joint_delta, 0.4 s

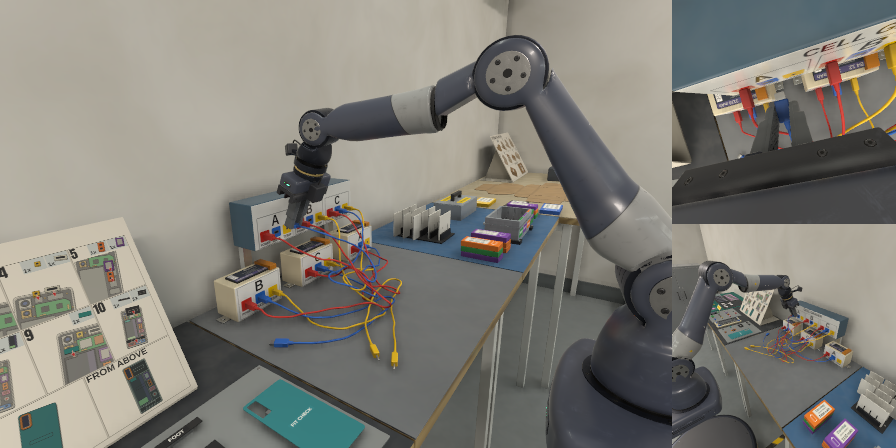R joints -8 43 53 -4 59 9, 706 76 187, 41 -1 -91, 0 -100 0, 16. Torso joints 417. Base. Camera 141 654 410, 59 -76 -28, -80 -60 -4

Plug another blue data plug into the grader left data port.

R489532477496491512484 B500500500
